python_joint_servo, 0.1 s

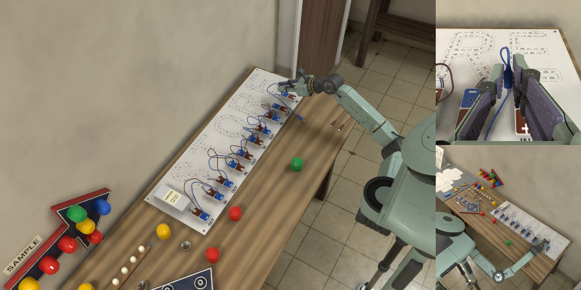R joints 92 72 -66 87 -96 51 -15, 784 -456 891, 88 0 -47, -1 -100 0, 11. Torso joints 567. Base. Camera 250 716 2102, 39 -49 -78, -84 -54 -8
arm.servo_j([1.611, 1.255, -1.157, 1.524, -1.684, 0.894, -0.260])
arm.gripper.move(0.011)
torso.move(0.567)
base.move(0.000, 0.000, 0.000)

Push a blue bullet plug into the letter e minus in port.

arm.servo_j([1.597, 1.248, -1.145, 1.450, -1.648, 0.893, -0.342])
arm.gripper.move(0.010)
